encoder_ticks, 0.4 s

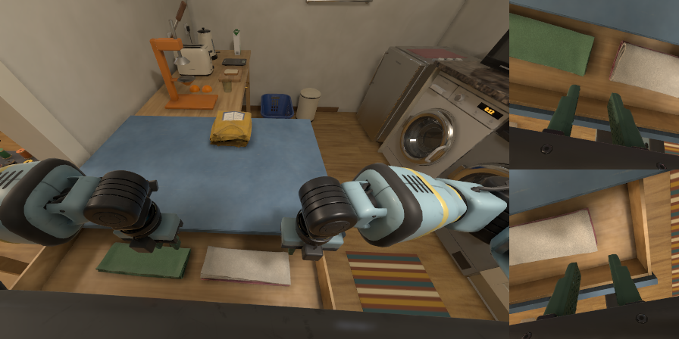R joints 97 33 -86 132 75 -96 99, 327 -100 885, 0 -1 -100, -1 -100 1, 34. L joints 105 60 -95 140 76 -85 81, 325 229 883, 0 0 -100, 1 -100 0, 34. Torso joints 426. Base. Head 3 48. Camera 183 4 1333, 67 4 -74, 5 -100 0
3152,2419,1067,3549,2903,957,3169,34,3238,2734,970,3643,2917,1079,2969,34,426,0,0,2048,2082,2594

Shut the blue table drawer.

3152,2416,1066,3551,2903,955,3173,34,3237,2737,970,3646,2915,1080,2970,34,426,-51,24,2049,2082,2595
